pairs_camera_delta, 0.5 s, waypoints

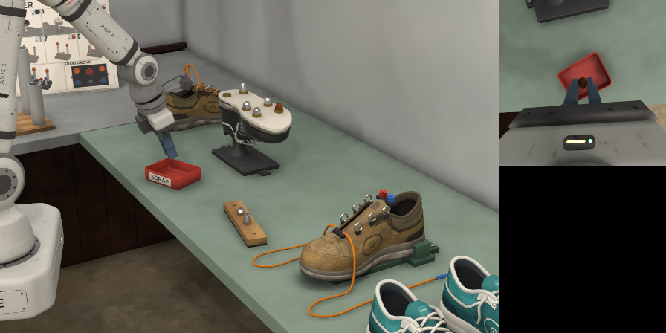R -184 -36 1912, 25 78 57, 45 43 -78, 16. Camera 777, -1 -92 -39

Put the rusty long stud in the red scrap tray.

position x=+15 y=+45 z=+9 rotation rx=+0.0 ry=+1.6 rz=+0.8 grip=-15
